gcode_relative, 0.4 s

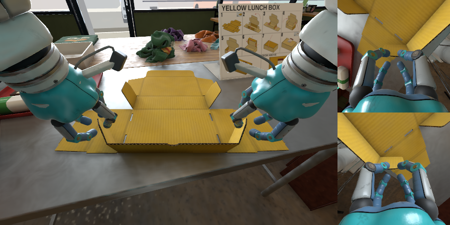R 344 -164 100, 30 1 -95, 18 -98 5, 28, tips 0 -21 123, 20 0 123, 0 20 123, -21 0 123. L 340 145 103, 31 0 -95, -15 -99 -5, 27, tips 0 20 123, 20 0 123, 0 -20 123, -20 0 123. Base. Head 0 42. Camera 159 0 292, 74 0 -67, 0 -100 0

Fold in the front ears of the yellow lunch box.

T1 G91 G1 X-18.2 Y2.9 Z1.5 A7.2 B0.1 C-21.6 S39.1
T1 M100 (thumb) 0.0 -4.3 0.3
T1 M100 (index) 4.2 0.0 0.0
T1 M100 (middle) 0.0 4.7 0.0
T1 M100 (ring) -4.7 0.0 0.0
T2 G91 G1 X-17.9 Y-2.4 Z1.2 A-7.3 B-0.2 C21.9 S39.1
T2 M100 (thumb) 0.0 4.4 0.2
T2 M100 (index) 4.7 0.0 0.1
T2 M100 (middle) 0.0 -4.6 0.1
T2 M100 (ring) -4.6 0.0 0.1
